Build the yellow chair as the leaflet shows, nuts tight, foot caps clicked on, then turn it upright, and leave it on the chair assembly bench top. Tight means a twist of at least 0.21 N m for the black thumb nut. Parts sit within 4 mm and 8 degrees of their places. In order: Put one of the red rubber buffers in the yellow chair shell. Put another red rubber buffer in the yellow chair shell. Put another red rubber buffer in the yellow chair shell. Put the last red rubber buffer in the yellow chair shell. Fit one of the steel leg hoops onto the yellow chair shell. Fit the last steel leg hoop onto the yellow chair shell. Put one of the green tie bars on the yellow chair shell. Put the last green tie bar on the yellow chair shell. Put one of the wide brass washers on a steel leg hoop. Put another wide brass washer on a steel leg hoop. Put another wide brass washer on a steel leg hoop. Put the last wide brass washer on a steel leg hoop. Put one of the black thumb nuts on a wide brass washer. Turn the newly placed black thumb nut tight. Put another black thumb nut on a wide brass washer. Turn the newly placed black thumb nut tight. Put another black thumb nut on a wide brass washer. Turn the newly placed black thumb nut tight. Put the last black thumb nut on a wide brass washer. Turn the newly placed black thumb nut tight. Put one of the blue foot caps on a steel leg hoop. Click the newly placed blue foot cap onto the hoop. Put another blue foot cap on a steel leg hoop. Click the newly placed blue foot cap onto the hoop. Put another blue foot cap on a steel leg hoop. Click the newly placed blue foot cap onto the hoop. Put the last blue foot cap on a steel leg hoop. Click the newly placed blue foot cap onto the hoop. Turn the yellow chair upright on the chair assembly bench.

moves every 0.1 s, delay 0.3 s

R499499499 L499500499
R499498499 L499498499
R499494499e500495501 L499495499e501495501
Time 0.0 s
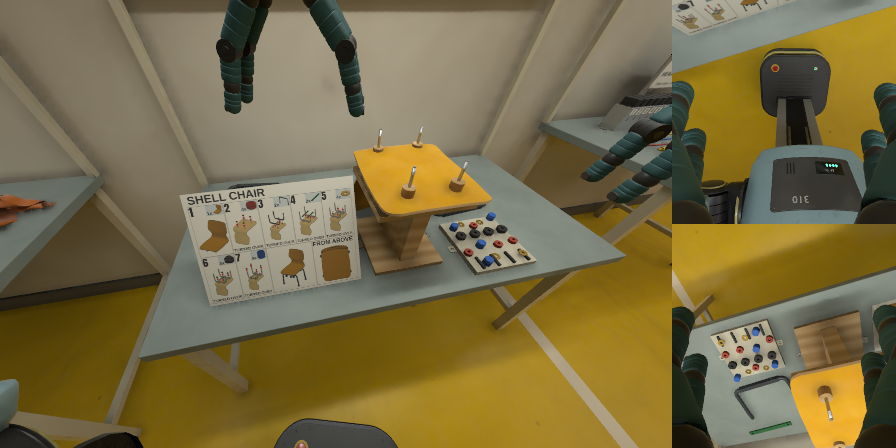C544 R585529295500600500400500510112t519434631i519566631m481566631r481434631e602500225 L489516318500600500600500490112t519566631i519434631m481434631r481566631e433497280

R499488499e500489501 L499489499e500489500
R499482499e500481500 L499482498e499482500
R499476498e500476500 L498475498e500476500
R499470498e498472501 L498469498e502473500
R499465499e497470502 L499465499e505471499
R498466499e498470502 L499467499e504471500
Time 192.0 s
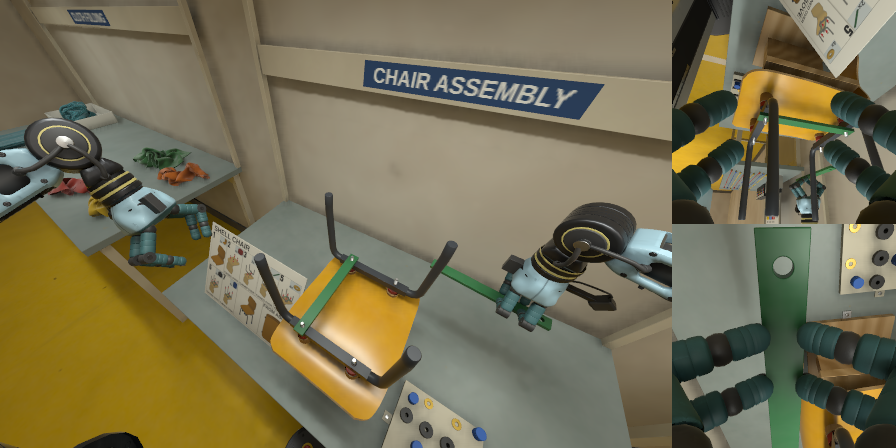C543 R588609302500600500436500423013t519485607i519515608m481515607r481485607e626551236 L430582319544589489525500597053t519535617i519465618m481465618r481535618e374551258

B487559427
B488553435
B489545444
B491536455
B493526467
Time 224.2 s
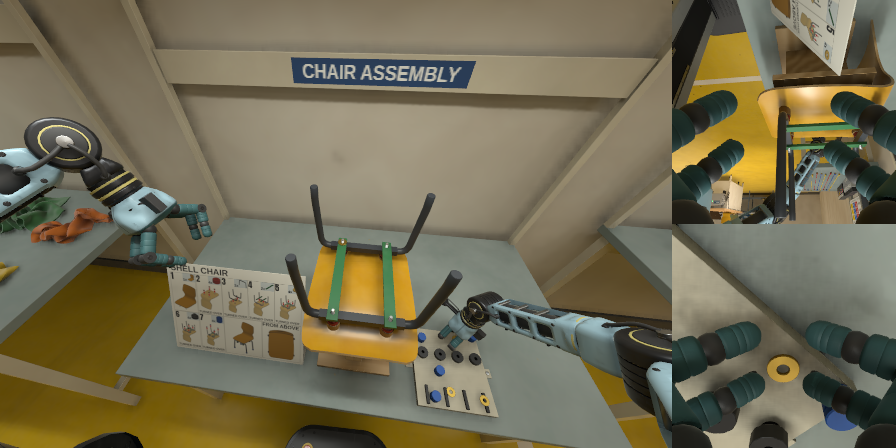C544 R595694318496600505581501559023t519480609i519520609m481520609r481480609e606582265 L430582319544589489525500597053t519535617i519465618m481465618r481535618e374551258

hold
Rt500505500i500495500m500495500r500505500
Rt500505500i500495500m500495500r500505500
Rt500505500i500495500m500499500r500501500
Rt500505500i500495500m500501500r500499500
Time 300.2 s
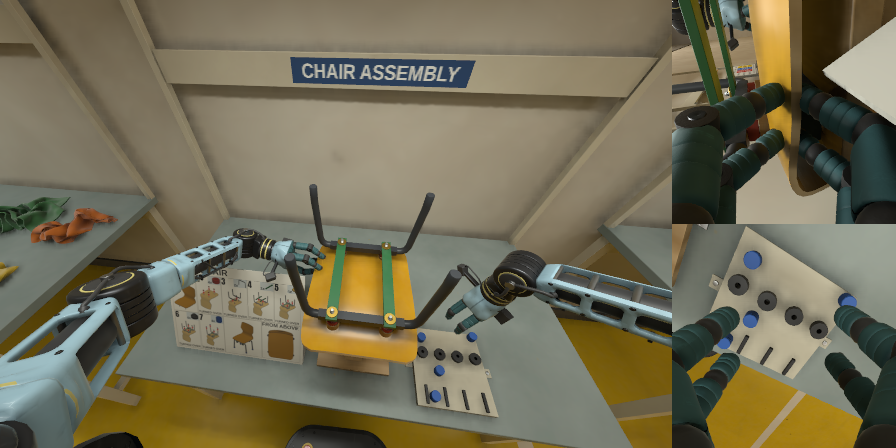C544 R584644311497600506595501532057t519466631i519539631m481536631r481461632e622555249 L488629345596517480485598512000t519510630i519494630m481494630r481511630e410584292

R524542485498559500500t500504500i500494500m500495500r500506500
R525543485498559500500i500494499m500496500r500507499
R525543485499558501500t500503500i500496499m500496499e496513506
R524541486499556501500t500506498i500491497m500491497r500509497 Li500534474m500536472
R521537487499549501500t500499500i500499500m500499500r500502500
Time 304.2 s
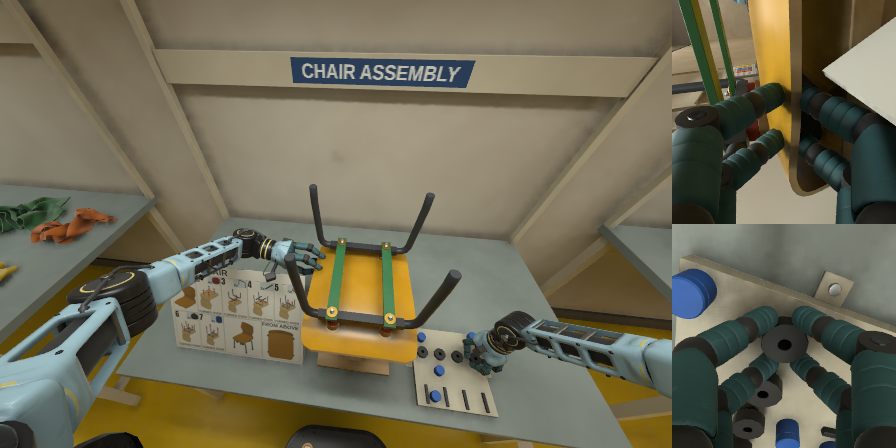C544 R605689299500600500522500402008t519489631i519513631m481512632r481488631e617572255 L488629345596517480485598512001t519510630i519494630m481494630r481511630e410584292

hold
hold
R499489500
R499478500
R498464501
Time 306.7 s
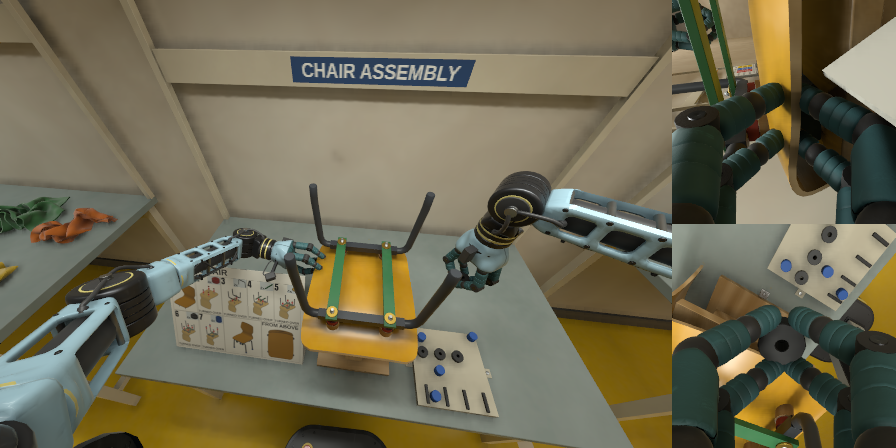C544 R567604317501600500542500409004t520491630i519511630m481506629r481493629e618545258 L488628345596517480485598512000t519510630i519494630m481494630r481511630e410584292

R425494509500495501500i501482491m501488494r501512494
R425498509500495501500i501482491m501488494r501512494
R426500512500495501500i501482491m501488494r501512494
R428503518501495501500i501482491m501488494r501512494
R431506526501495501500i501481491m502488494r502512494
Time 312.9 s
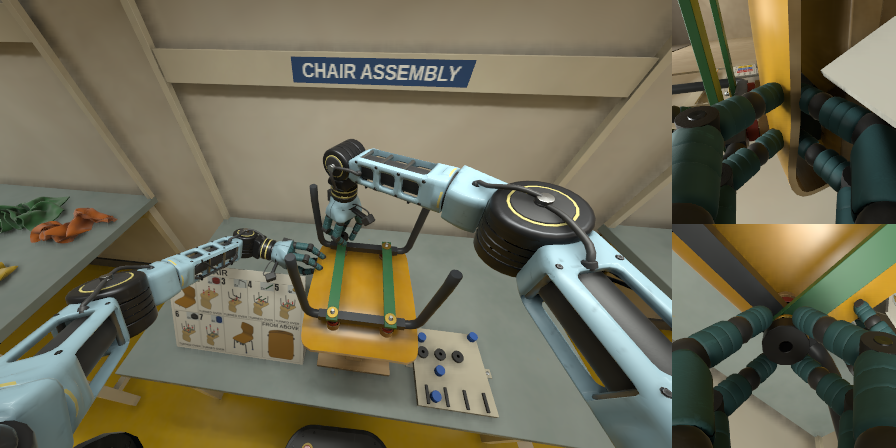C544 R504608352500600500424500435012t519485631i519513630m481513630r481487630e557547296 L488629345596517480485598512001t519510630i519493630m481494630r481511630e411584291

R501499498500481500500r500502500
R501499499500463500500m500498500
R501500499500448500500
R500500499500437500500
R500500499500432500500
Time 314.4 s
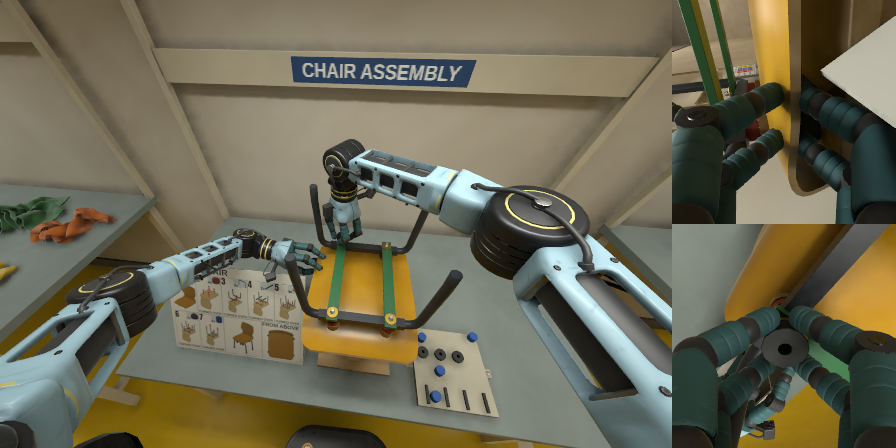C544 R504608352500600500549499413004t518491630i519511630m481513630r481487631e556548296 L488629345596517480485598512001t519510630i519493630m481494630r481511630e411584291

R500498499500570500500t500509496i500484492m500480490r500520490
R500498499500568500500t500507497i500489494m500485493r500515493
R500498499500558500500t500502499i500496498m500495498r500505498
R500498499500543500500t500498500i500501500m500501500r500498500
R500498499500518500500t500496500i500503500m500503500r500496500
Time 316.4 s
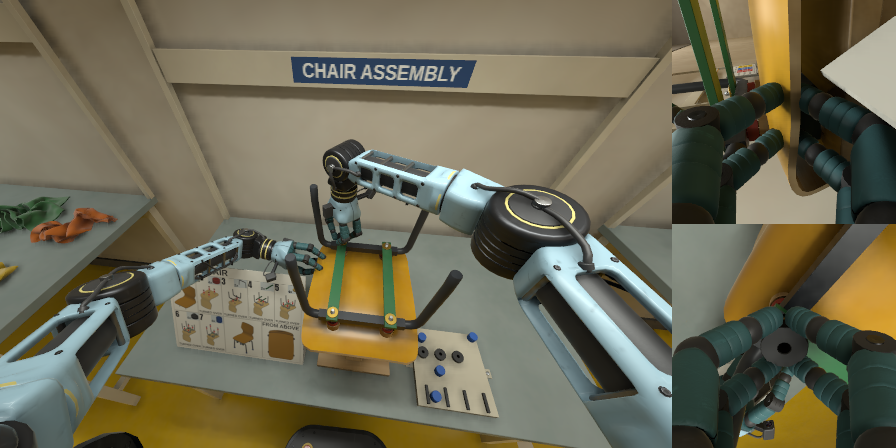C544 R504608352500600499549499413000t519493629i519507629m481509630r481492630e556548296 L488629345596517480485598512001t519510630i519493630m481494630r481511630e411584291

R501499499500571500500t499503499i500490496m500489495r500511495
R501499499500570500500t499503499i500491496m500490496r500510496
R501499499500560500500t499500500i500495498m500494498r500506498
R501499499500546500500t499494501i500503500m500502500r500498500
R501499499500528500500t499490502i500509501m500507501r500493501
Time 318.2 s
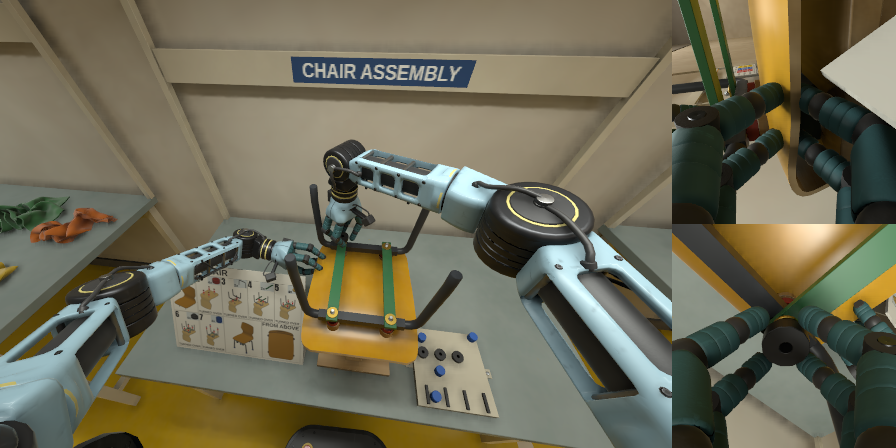C544 R504608352500600500424500435018t518483631i519517631m481517631r481483631e557547295 L488629345596517480485598512001t519510630i519493630m481494630r481511630e411584291

R500499498501437500500
R500499498501432500500
R500500498500430500500
R500500498500432500500t500504500i500495500m500495500r500505500
R500500499500442500500
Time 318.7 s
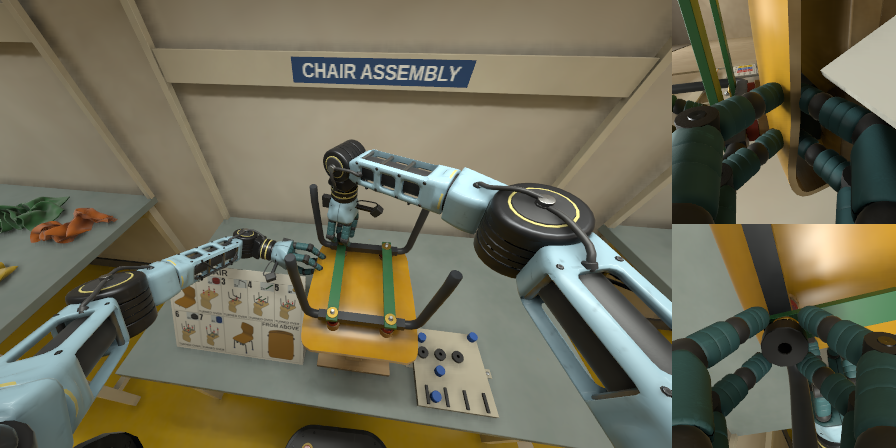C544 R504608351500600500464500407017t518483631i519517631m481517631r481483631e557547295 L488629345596517480485598512001t519510630i519493630m481494630r481511630e411584291

R500499499500457500500t500504500i500495500m500495500r500505500
R500499498500482500500i500496499m500497499r500504499
R500499498500506500500t500507497i500487494m500488495r500513494
R501500498500532500500t500511495i500481491m500483492r500519491
R501499498500551500500t500508496i500485493m500487494r500515493e497495500 Lm501533477r500460465
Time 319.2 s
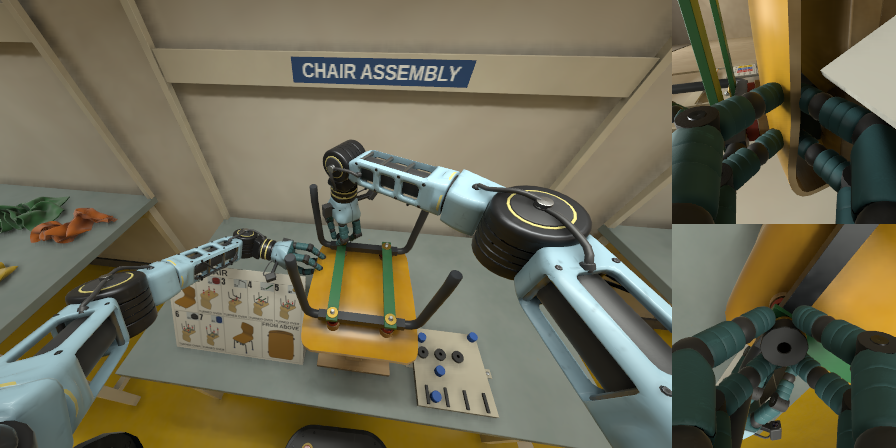C544 R504608351500600500546500411010t518487631i519513631m481512631r481486631e557548296 L488629345596517480485598512001t519510630i519493630m481494630r481511630e411584291

R501499499500563500500t500506497i500488494m500489494r500513494
R501498499500568500500t500507497i500485493m500487494r500515493
R501498499500570500500t500509496i500482491m500484492r500518491
R501498499500568500500t500508497i500485493m500487494r500515493
R501498498500558500500t500502499i500495498m500496498r500505498
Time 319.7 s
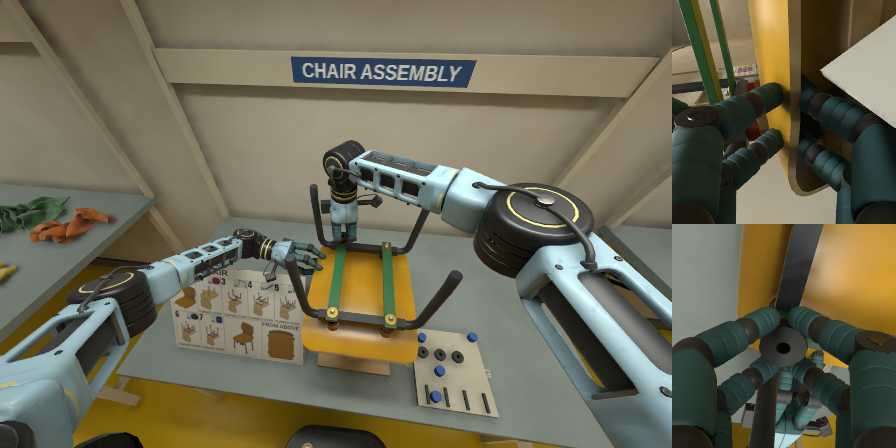C544 R504609351500600500501500400004t519490629i519510630m481509630r481489630e557547295 L488629344596517480485598512001t519510630i519493630m481494630r481511630e411584291

R501498498500543500500t500498500i500501500m500501500r500499500
R501499498500518500500t500496500i500503500m500503500r500497500
R501499498500494500500
R501499498500468500500
R500499498500449500500t500501500
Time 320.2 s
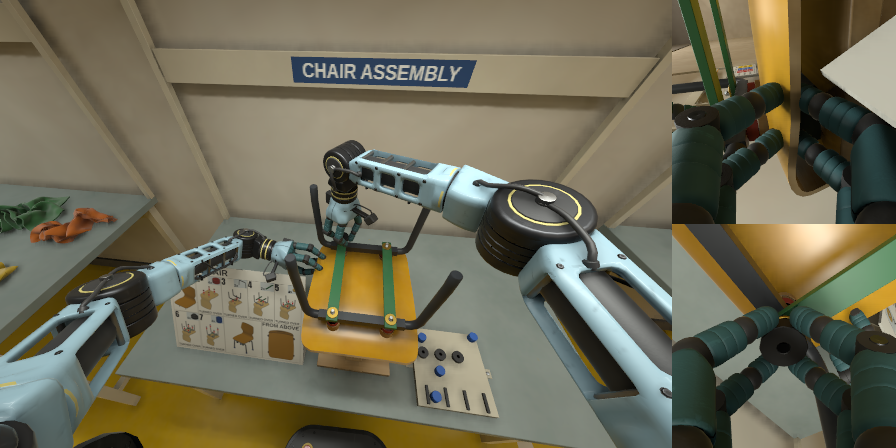C544 R504609351500600500432500427006t519489629i519512631m481510630r481488631e557546295 L488629344596517480485598512001t519510630i519493630m481494630r481511630e411584291

R500499498500437500500t500501500
R500500498500432500500
R501500498501431500500
R501500498501432500500t499501502i500497501m500499502r500503501
R501499499501442500500
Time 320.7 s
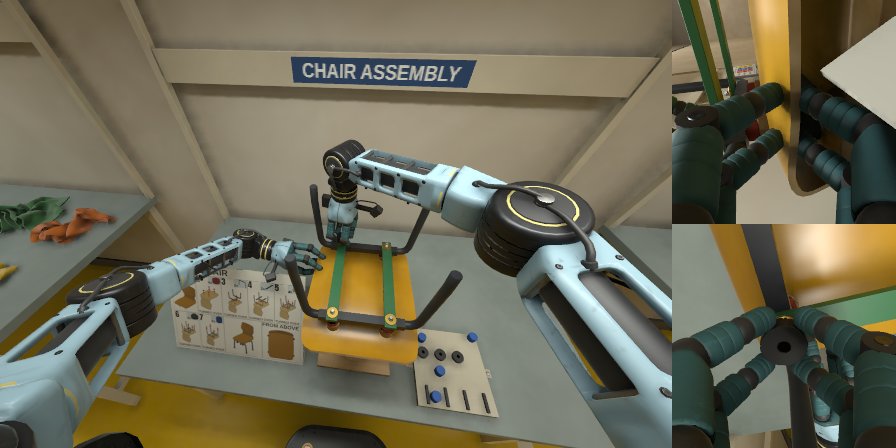C544 R504608351500600499473499404010t519488629i519514630m481512630r481486630e557547295 L488629344596517480485598512001t519510630i519493630m481494630r481511630e411584291

R501500499500457500500t500502501r500503500
R501500499500482500500t500509496i500485493m500486494r500515493
R501501499500506500500t500518491i500472485m500473485r500528485
R501500499500532500500t500516492i500476486m500476486r500524487
R501499499500551500500t499509496i500483491m500483491r500517491
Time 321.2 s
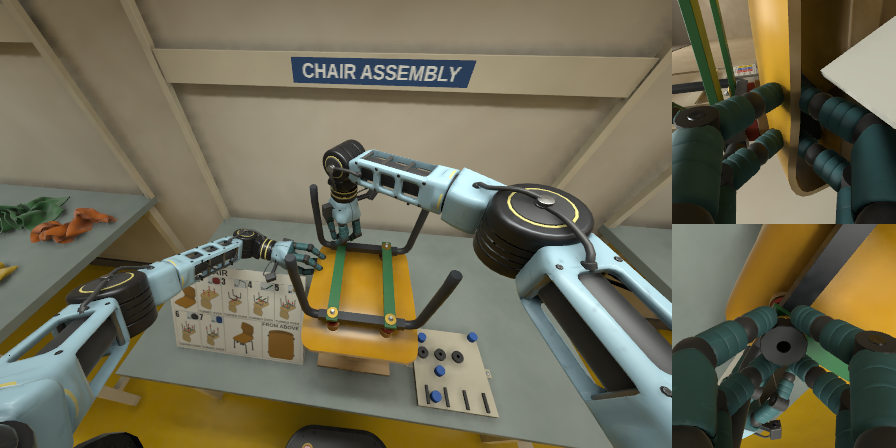C544 R504608351500600500546500411008t519488631i519512632m481511631r481488631e557548296 L488629345596517480485598512001t519510630i519493630m481494630r481511630e411584291

R501499499500563500500t499506498i500487494m500487494r500513494
R501499499500569500500t499503499i500491496m500491496r500510496
R501499499500570500500t499502499i500493497m500493497r500508497
R501499499500569500500t499502499i500494497m500494497r500507497
R501499499500558500500t499500500i500497498m500497498r500503498
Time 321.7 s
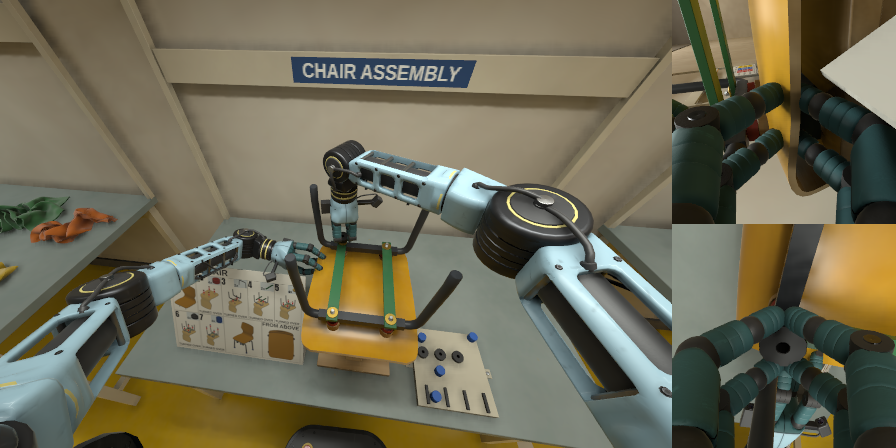C544 R504609351500600500502500400000t519493629i519507630m481507630r481492630e557548296 L488629345596517480485598512001t519510630i519493630m481494630r481511630e411584291

R501499499500544499500t499495501i500504500m500503500r500497500
R501499498500519500500t499492502i500508501m500507501r500492501
R501499498500495500500t499491501i500508501m500508501r500491501
R501500498500468500500t500493501i500508501m500508501r500491501
R500500498500449500500i500506501m500506501r500496501
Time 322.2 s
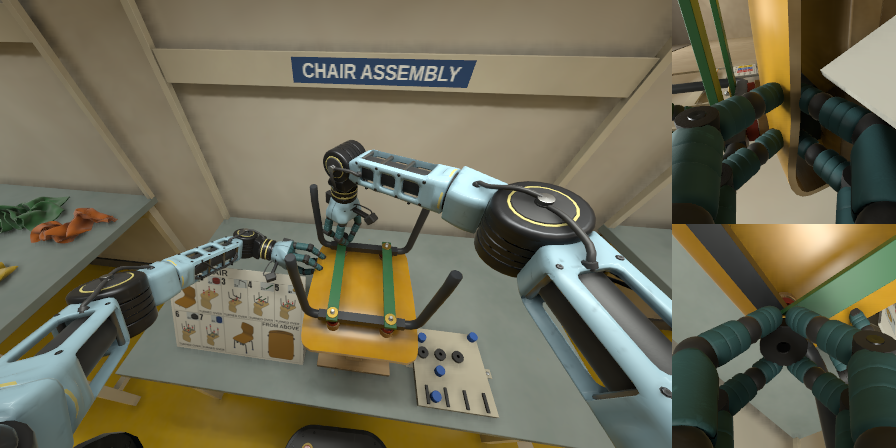C544 R504609351500600500429500429003t519490630i519510630m481510630r481491630e557547295 L488629345596517480485598512001t519510630i519493630m481494630r481511630e411584291

R500500498500437500500t500500501i500501500r500499500
R500499498500432500500t500501500m500499500r500501500
R500499499501430500500
R501499499501432500500t500506500i500495500m500494500r500505500
R501500499500442500500
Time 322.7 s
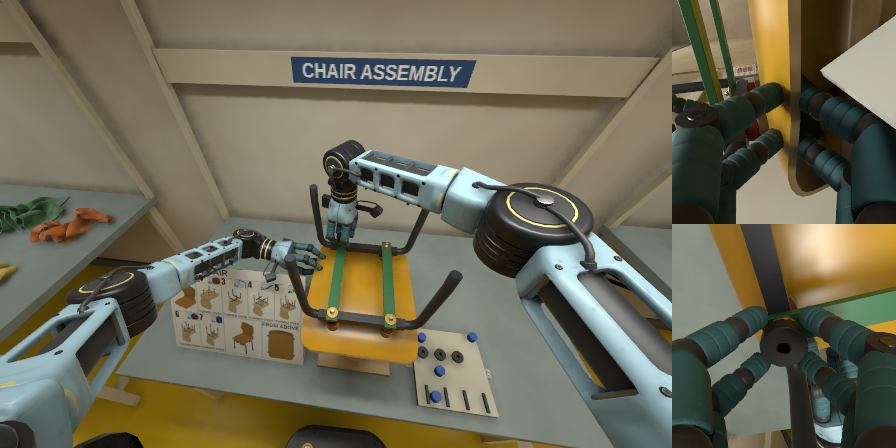C544 R504609351500600499464499407020t519482631i519518631m481518631r481482631e557547295 L488629345596517480485598512001t519510630i519493630m481494630r481511630e411584291

R501500498500458500500t500505500i500495500m500494500r500505500
R500500498500482500500t500503499i500497499m500496499r500503499
R500499498500506500500t500506497i500491496m500490496r500510496
R500499498500531500500t500507497i500489495m500490495r500512495
R501499498500551500500t500505498i500491496m500492496r500510496
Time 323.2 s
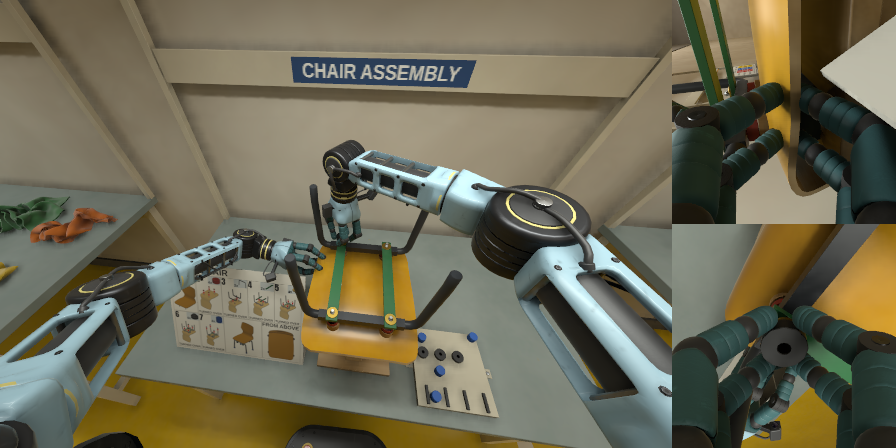C544 R504609351500600500549500413008t519489631i519513631m481512631r481486631e557548295 L488629345596517480485598512001t519510630i519493630m481494630r481511630e411584291

R501499498501563500500i500492497
R501499498501568500500t500506498i500491497m500491496r500510496
R500499498500570500500t500507497i500489496m500489495r500512495
R500498499500568500500t500505497i500491496m500491496r500510496
R500498499500558500500t500501499i500497499m500497499r500503499e496497499
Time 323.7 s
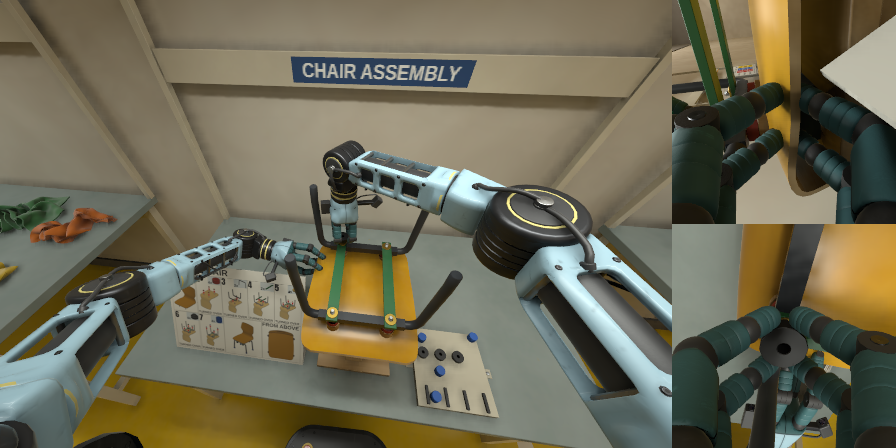C544 R504609351500600500501500400004t519490630i519511630m481510630r481488630e557548295 L488629344596517480485598512001t519510630i519493630m481494630r481511630e411584291

R501498499500544500500t500498500i500501500m500501500r500499500
R501498498500527500500t500497501i500504500m500503500r500496500
Rt500497501m500503500r500496500
Rt500497500
Ri500500499r500499500
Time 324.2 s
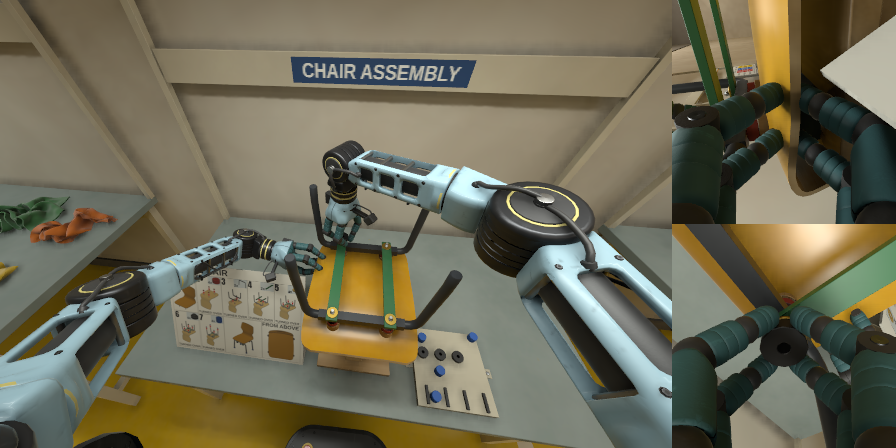C544 R504609351500600500429500430007t519489630i519512630m481512631r481487631e557547295 L488629345596517480485598512001t519510630i519493630m481494630r481511630e411584291

hold
Rt500499500i500500501m500501500 Li501532479m501533477r501460464
R500500499500495500500i500501501
R500500499500487500500t500499500m500501500
R500500499500472500500i500501500m500501500
R501500498500455500500t499499500i500501500m500501500r500499500
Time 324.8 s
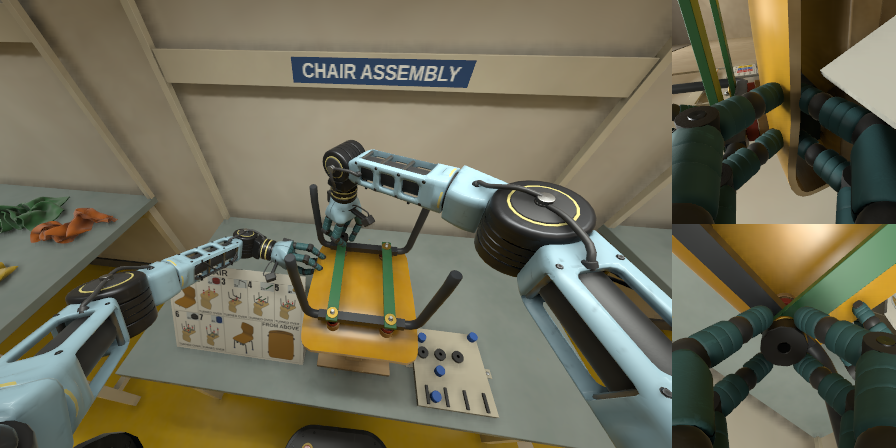C544 R504608351500600500424500435013t519485630i519514630m481515631r481484631e557547295 L488629345596517480485598512001t519510630i519493630m481494630r481511630e411584291

R501499498500442500500i500501500m500501500
R501499498500434500500
R500499499500431501500
R500499499500430501500
R500500499500437501500t500504500i500496500m500496500r500504500
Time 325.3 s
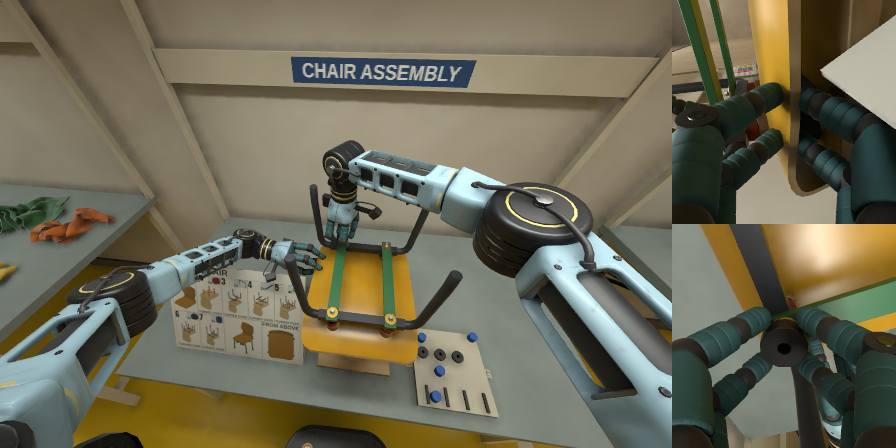C544 R504609351500600500464500407015t518484630i519516631m481516631r481484631e556547295 L488629345596517480485598512001t519510630i519493630m481494630r481511630e411584291

R500500498501449500500
Rm500496500r500504500
R501499498501493500500t500499500i500499500m500499500r500501500
R501499498500519500500t500509496i500485493m500486493r500514493
R501499499500542500500t500518491i500473485m500473485r500527485
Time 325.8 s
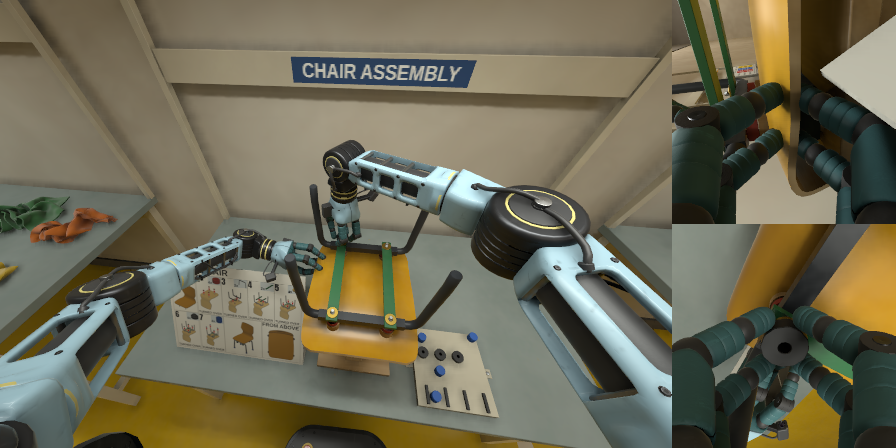C544 R504609351500600500546500411010t518487631i519513631m481513631r481486631e557548295 L488629345596517480485598512001t519510630i519493630m481494630r481511630e411584291

R500499499500558500500t500521489i500470481m500469480r500530481
R500498499500566500500i500474483m500473483r500526483
R500498499500569500500t499514493i500477486m500476486r500523486
R501498499500570500500t499512495i500479488m500479488r500521488
R501498499500564500500t499510495i500481489m500481489r500519489
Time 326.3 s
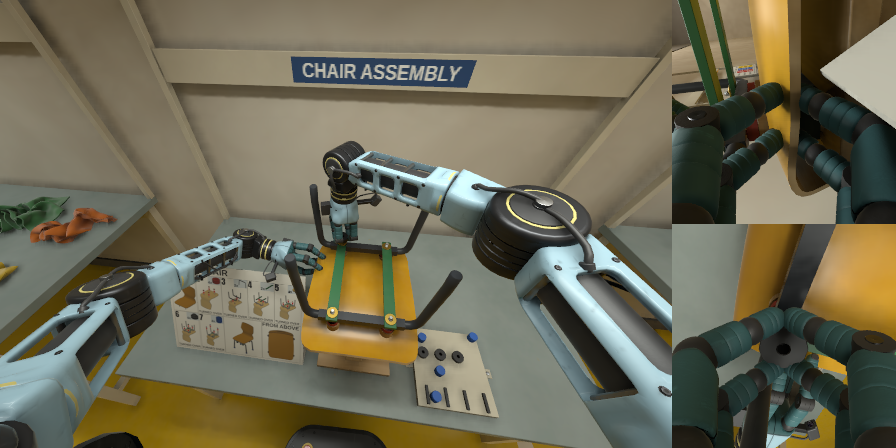C544 R504609351500600500511500401000t519494628i519506628m481506628r481493628e557548295 L488629344596517480485598512001t519510630i519493630m481493630r481511630e411584291

R501498499500552500500t499502499i500492496m500492496r500508496
Rt499493502i500505501m500505501r500495501
R501498499500507500500t499490502i500510502m500510502r500491502
R501498499501481500500t499490502i500510502m500510502r500490502
R500499498500458500500t499492502i500510502m500509502r500491502
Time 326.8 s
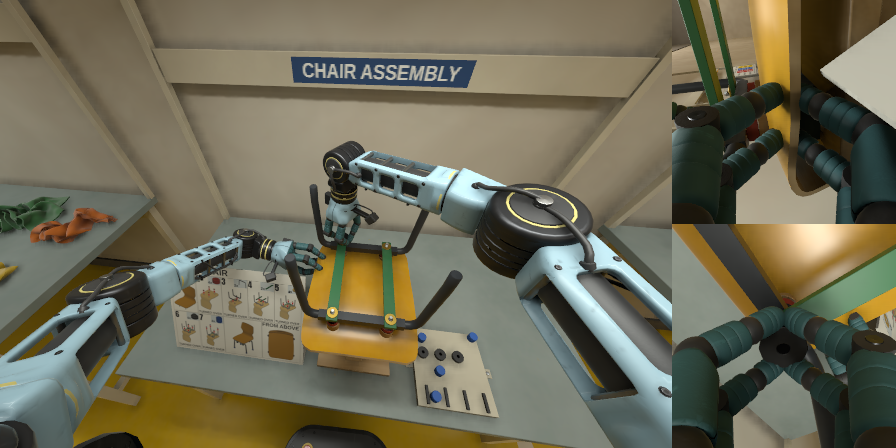C544 R504609351500600500436500423000t519493628i519507629m481507629r481493629e557548295 L488629345596517480485598512001t519510630i519493630m481494630r481511630e411584291

R500499497500442500500t500498501i500507502m500507502r500496501
R500500498500434500500i500502501m500502501r500500501
R500500498500431500500t500502500i500499500m500499500r500501500
R501500499501430500500t500501500i500497500
R501499498501437500500t500505500i500494500m500494500r500505500
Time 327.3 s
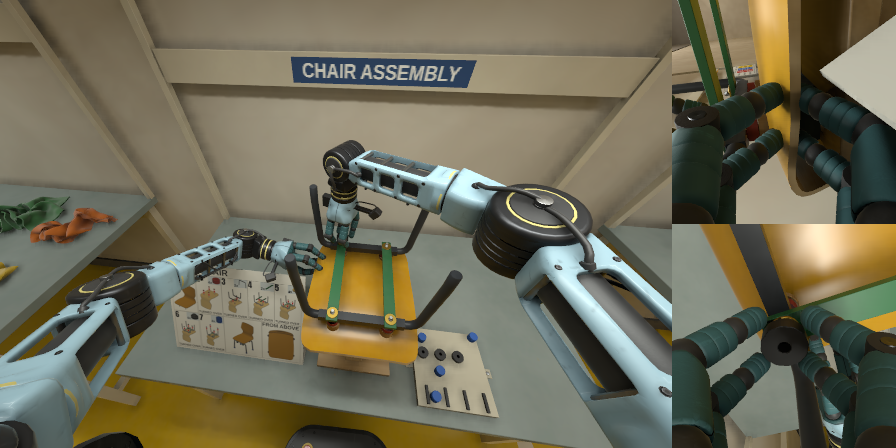C544 R504609351500600500464500407021t518482631i519519631m481519631r481482631e557548295 L488629345596517480485598512001t519510630i519493630m481493630r481511630e411584291

R501499498500449500500t500505500i500494500r500505500
Rt500505500i500494500m500494500r500505500
R500500498500493500500t500503499i500494498m500495498r500505498
R500500498500519500500t500507497i500488495m500489495r500512495
R501500498501542500500t500509496i500483492m500485493r500516493e499497500
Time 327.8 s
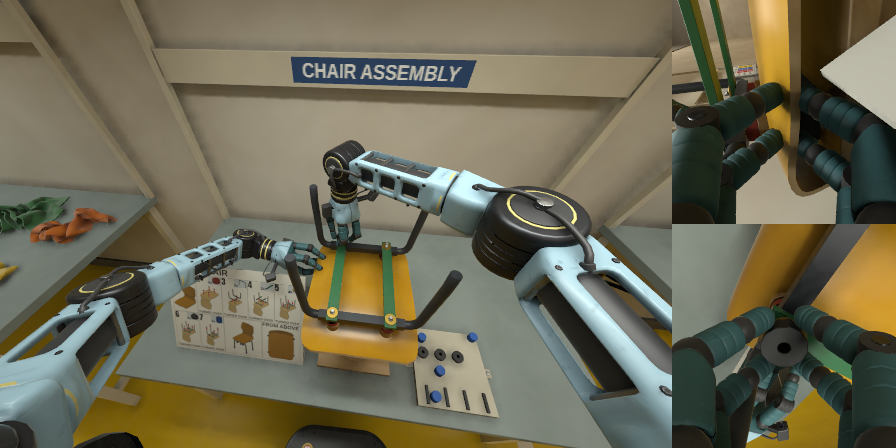C544 R504609351500600500541500409012t518486631i519514632m481515632r481486631e557548295 L488629345596517480485598512001t519510630i519493630m481494630r481511630e411584291

R501499499500558500500t500507497i500487494m500489495r500512495
R500499499500566500500t500508496i500486493m500487494r500514494
R500498499500569500500
R500498499500570500500
R501498499500564500500t500504498i500493497m500494497r500507497
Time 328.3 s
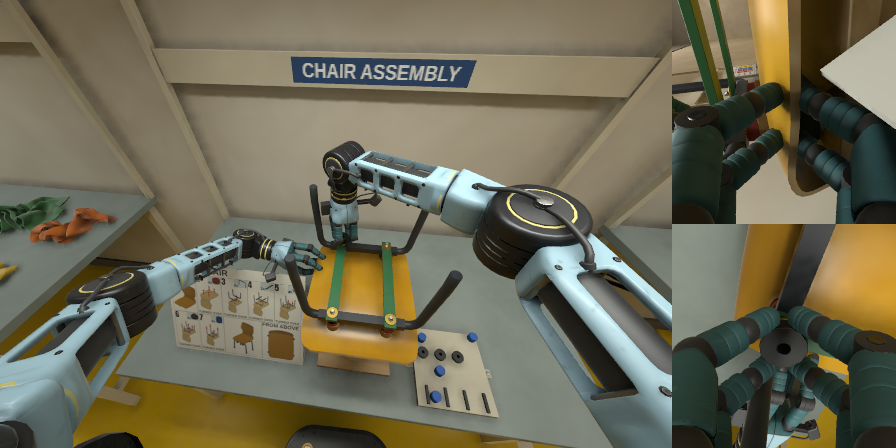C544 R504609351500600500510500401004t518490630i519510631m481510630r481489630e557548295 L488629344596517480485598512001t519510630i519493630m481493630r481511630e411584291

R501498498500552500500t500499500i500499500m500501500r500499500
Rt500497500i500502500m500502500r500497500
R500499498500506500500t500496500i500503500m500503500r500496500
R500499499500481500500
R500499499500458500500t500499500 Lt499473482i501532478m501533477r501460464
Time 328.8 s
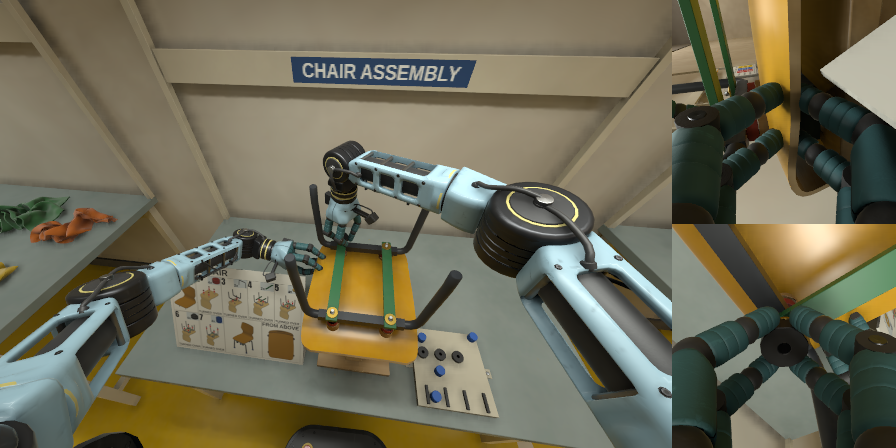C544 R504609351500600500432500427006t519489630i519512631m481512630r481488631e557547295 L488629345596517480485598512001t519510630i519493630m481494630r481511630e411584291

R501500498500442500500
R501500498500434500500
R501500498501431500500r500501500
R501499499501430500500
R500499498500436500500t500497501i500496500m500502500r500503500
